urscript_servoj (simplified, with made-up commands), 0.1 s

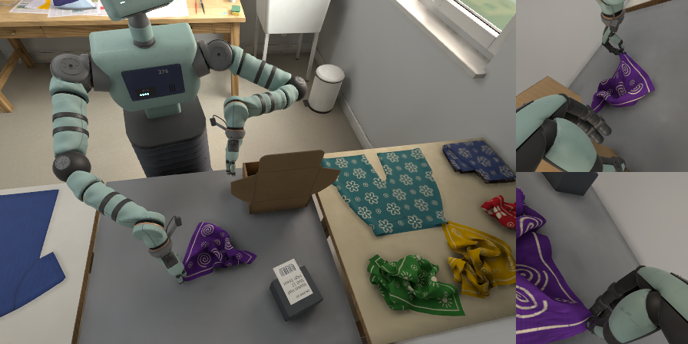R joints 73 26 -65 56 65 -57 52, 668 -71 821, 0 0 -100, 96 26 0, 0, tips 13 34 103, 17 46 104, 4 47 104. L joints 46 67 -40 139 76 -94 84, 410 176 941, 0 0 -100, -94 34 0, 28, tips 13 -19 105, 18 -59 105, 3 -59 105. Torso joints 236. Base. Camera 968 16 1704, -54 26 -80, 35 93 6
right: servoj([1.2667, 0.4569, -1.1304, 0.9833, 1.1261, -1.0019, 0.9107])
right: rq_move(255)
right: set_thumb([0.013, 0.034, 0.103])
right: set_index([0.017, 0.046, 0.104])
right: set_middle([0.004, 0.047, 0.104])
left: servoj([0.8059, 1.1738, -0.6962, 2.4310, 1.3303, -1.6382, 1.4613])
left: rq_move(168)
left: set_thumb([0.013, -0.019, 0.105])
left: set_index([0.018, -0.059, 0.105])
left: set_middle([0.003, -0.059, 0.105])
set_torso([0.236])
set_base([0.000, 0.000, 0.0000])

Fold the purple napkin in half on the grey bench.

right: servoj([1.2500, 0.4924, -1.1196, 0.9991, 1.1008, -1.0117, 0.9689])
right: set_thumb([0.014, 0.038, 0.101])
right: set_index([0.017, 0.043, 0.103])
right: set_middle([0.004, 0.046, 0.104])
left: servoj([0.8653, 1.0970, -0.7547, 2.4184, 1.3243, -1.7200, 1.5475])
left: rq_move(167)
set_base([0.000, 0.000, 0.0002])
